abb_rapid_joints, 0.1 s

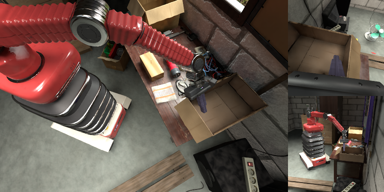R joints -20 83 45 131 -41 92, 850 158 96, 49 -35 -80, -60 -80 -2, 0. Camera 696 -145 791, -22 36 -91, 93 36 -9
MoveAbsJ [-20.0,82.6,45.3,130.7,-40.7,92.5], vmax, fine, tool0;
g_MoveTo 0.0;

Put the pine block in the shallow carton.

MoveAbsJ [-19.5,79.8,51.1,127.9,-38.5,95.7], vmax, fine, tool0;
